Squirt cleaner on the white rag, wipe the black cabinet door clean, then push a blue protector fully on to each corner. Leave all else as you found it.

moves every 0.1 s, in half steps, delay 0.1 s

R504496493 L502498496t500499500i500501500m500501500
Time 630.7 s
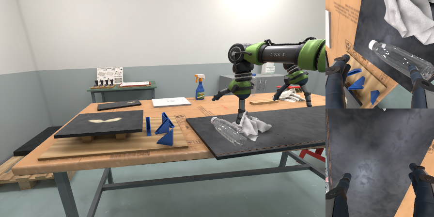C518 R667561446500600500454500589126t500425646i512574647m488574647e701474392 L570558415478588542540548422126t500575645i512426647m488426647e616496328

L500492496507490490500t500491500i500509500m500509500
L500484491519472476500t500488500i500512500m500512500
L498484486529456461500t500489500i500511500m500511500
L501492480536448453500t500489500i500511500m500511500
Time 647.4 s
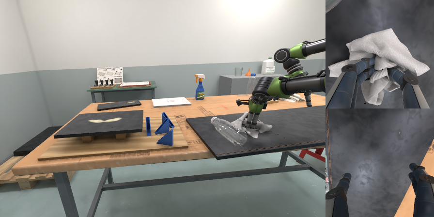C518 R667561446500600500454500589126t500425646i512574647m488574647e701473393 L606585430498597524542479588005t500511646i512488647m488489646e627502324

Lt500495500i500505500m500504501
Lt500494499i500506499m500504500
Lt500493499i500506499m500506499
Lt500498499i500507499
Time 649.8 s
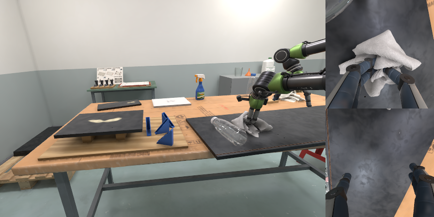C518 R667561446500600500454500589126t500425646i512574647m488574647e701473392 L607577430498597524542479588000t500507646i512494647m488494647e628504322

L495356488500498500500
L488360480501496498500
L468372461500490496500
L451386439500486491500
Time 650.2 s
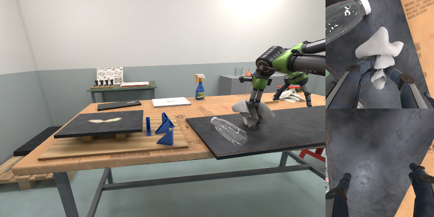C518 R667561446500600500454500589126t500425646i512574647m488574647e701473392 L606555428498597525541478589000t500507646i512494647m488494647e629507317

L434402419501482489500
L427414406502478488500t500469479
L424424400502476488500
L421430396502476488500
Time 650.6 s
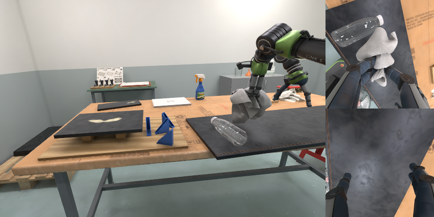C518 R667561446500600500454500589126t500425646i512574647m488574647e701473393 L596539416501597526530475592000t500506646i512494647m488494647e627510311

L417440394501476489500
L415452391500476491500
L411466389499474493500
L409476388498474495500
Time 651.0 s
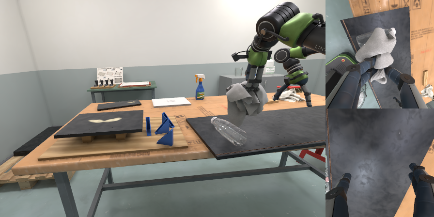C518 R667561446500600500454500589126t500425646i512574647m488574647e701473393 L583530400503596527516473595000t500506646i512494647m488494647e624513303

L410484386498474495500
L409490383498474495500
L411494384497474496500
L412496383497474496500
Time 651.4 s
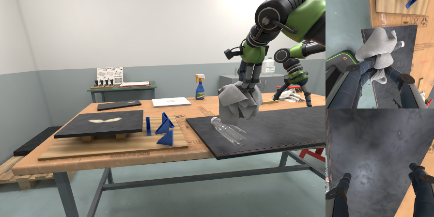C518 R667561446500600500454500589126t500425646i512574647m488574647e701473393 L568527382502596527502473596000t500506646i512494647m488494647e623514295

L414498383497474496500
L415498382499472497500
L415500382499472497500
L418500381498472499500
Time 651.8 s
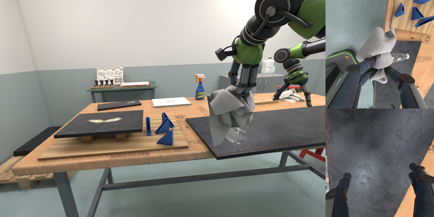C518 R667561446500600500454500589126t500425646i512574647m488574647e701473393 L554527363501596527487473596000t500506646i512494647m488494647e621515289

L418500379496474498500
L418500379496474498500
L419498377498474499500
L421498378498472499500
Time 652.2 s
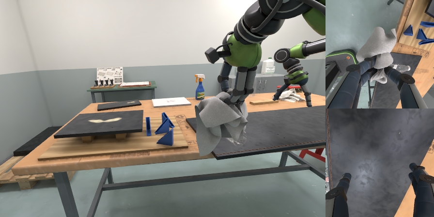C518 R667561446500600500454500589126t500425646i512574647m488574647e701473393 L540528344498597526473475593000t500506646i512494647m488494647e619516284

L424498377498472499500
L425498376498472499500
L426498374498472499500
L426498374498472499500
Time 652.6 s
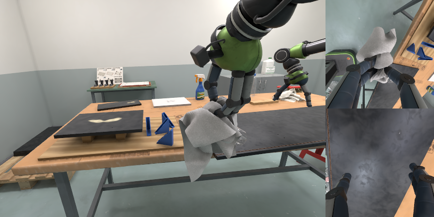C518 R667561446500600500454500589126t500425646i512574647m488574647e701473393 L527528325495597525459475588000t500506646i512494647m488494647e615515279

L427498375498472499500
L430496374500472500500
L431494372500472500500
L436494379500474500500
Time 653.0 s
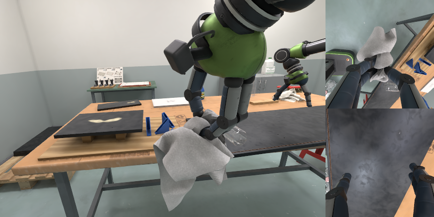C518 R667561446500600500454500589126t500425646i512574647m488574647e701473393 L515528305492597524446476580000t500506646i512494647m488494647e609513274

L454496411
L477498450500490500500
hold
hold
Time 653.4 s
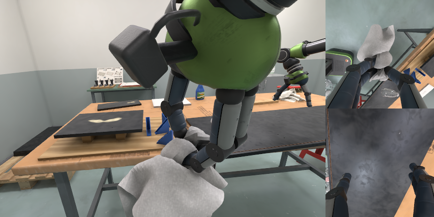C518 R667560446500600500454500589126t500425646i512574647m488574647e701473393 L508527291491597524438476575000t500506646i512494647m488494647e604511269

hold
hold
hold
hold
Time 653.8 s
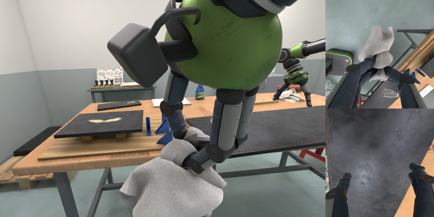C518 R667561446500600500454500589126t500425646i512574647m488574647e701473393 L508527291490597523438476574000t500506646i512494647m488494647e604511269

hold
B502504497
B505511492
B509519486
